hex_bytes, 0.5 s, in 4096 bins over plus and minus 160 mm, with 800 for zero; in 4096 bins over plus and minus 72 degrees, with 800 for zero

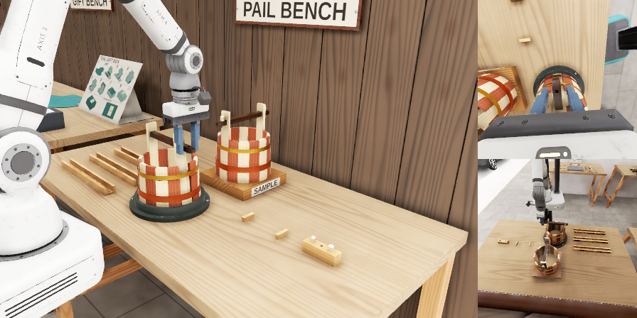R -128 351 1029, 0 100 0, -74 0 -67, 36. Base. Camera 547, 0 35 94, 100 -1 0

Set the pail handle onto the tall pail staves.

8048085D78017F2875ABA800800800
